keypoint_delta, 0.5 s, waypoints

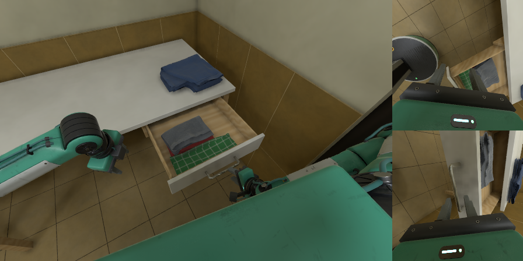R 152 677 300, -36 67 65, -32 -74 59, 32. L -246 505 270, 2 98 20, 14 -20 97, 60. Base. Head -20 52. Camera 1432, 0 79 62, 100 0 0

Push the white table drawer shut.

R485548528496496506497493504 L483493485507500501499501502 B500500500 E500500
